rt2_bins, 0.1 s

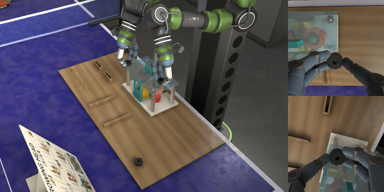R 416 5 147, -3 0 -100, -94 -34 3, 20, tips 0 -19 145, 12 19 146, -12 19 146. L 389 216 183, 0 -2 -100, 10 99 -2, 20, tips 0 19 144, 12 -18 146, -12 -19 146. Base. Camera 948 938 901, -42 -62 -66, -84 54 2

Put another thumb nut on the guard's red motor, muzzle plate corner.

0 128 128 128 128 128 128 244 128 128 128 128 128 128 128 128 128 116 126 125 128 128 128 244 128 128 128 128 128 128 128 128 128 128 128 128
